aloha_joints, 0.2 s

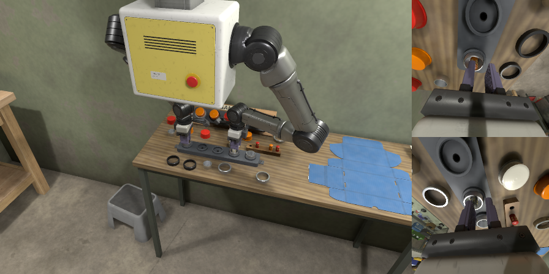R joints 9 36 -66 117 22 -87 -17, 232 -135 68, 0 0 -100, 100 -9 0, 23. L joints 54 25 -127 119 32 -69 31, 196 101 69, 0 0 -100, -100 -8 0, 23. Torso joints 593. Base. Camera -797 -351 914, 75 26 -61, 32 -95 -1
[0.947, 0.444, -2.217, 2.070, 0.561, -1.210, 0.544, 0.24, 0.150, 0.626, -1.153, 2.048, 0.382, -1.522, -0.293, 0.24, 0.593, 0.000, 0.000, 0.000]

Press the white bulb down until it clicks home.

[0.923, 0.435, -2.221, 2.032, 0.546, -1.192, 0.540, 0.24, 0.147, 0.617, -1.157, 2.006, 0.376, -1.488, -0.302, 0.24, 0.593, 0.000, 0.000, 0.000]
